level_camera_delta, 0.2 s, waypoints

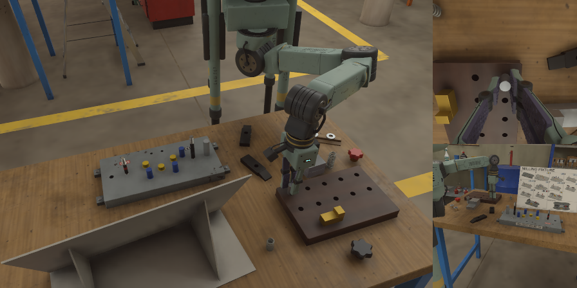R 177 670 627, 0 100 0, -31 0 95, 16. Base. Camera 731, -2 65 76, 100 2 0

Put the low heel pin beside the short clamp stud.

R489472501500500500492 B500500500
